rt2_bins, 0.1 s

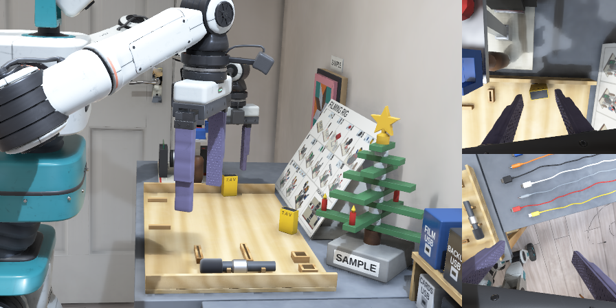R 330 -389 253, 0 0 -100, -42 -91 0, 128. L 498 354 92, 0 0 -100, 99 16 0, 60. Base. Camera 219 -1315 535, 16 96 -24, 99 -15 5

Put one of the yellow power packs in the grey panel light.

0 128 128 128 128 128 128 0 128 128 122 128 128 128 135 128 128 128
